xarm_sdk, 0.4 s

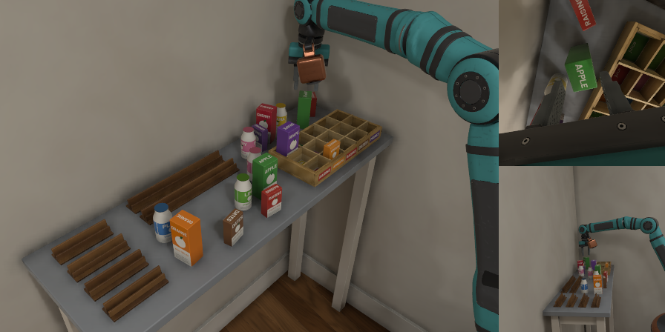R 851 -23 134, 0 0 -100, -63 -78 0, 48. Camera -95 701 685, 71 -40 -58, -49 -87 0
arm.set_servo_cartesian([851.3, -23.4, 134.3, -179.9, 0.0, -39.1])
arm.set_gripper_position(370)

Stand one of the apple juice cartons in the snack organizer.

arm.set_servo_cartesian([851.5, -22.8, 117.3, -180.0, -0.1, -38.0])
